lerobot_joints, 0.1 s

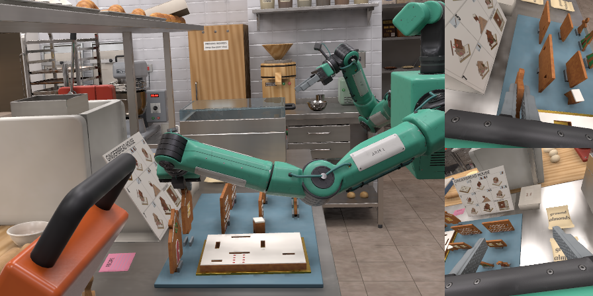R joints 19 69 30 142 -99 89 40, 437 -370 383, 82 21 -53, 16 -98 -13, 110. L joints 67 24 -23 45 -96 103 -77, 778 265 181, 0 -77 -63, -100 0 0, 9. Torso joints 684. Base. Camera 493 1798 582, 11 -98 -19, -99 -11 -5
{"right_j1.pos": 19.3, "right_j2.pos": 68.7, "right_j3.pos": 29.8, "right_j4.pos": 141.6, "right_j5.pos": -98.9, "right_j6.pos": 89.4, "right_j7.pos": 40.4, "right_grip.pos": 100, "left_j1.pos": 67.3, "left_j2.pos": 23.7, "left_j3.pos": -22.8, "left_j4.pos": 44.8, "left_j5.pos": -95.8, "left_j6.pos": 102.8, "left_j7.pos": -77.5, "left_grip.pos": 8, "t1.pos": 684.4, "forward.pos": 0.0, "left.pos": 0.0, "turn_left.pos": 0.0}

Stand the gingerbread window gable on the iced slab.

{"right_j1.pos": 19.3, "right_j2.pos": 68.7, "right_j3.pos": 29.9, "right_j4.pos": 141.6, "right_j5.pos": -98.9, "right_j6.pos": 89.4, "right_j7.pos": 40.4, "right_grip.pos": 100, "left_j1.pos": 66.8, "left_j2.pos": 24.0, "left_j3.pos": -22.5, "left_j4.pos": 46.4, "left_j5.pos": -95.7, "left_j6.pos": 102.6, "left_j7.pos": -76.1, "left_grip.pos": 0, "t1.pos": 684.5, "forward.pos": 0.0, "left.pos": 0.0, "turn_left.pos": 0.0}
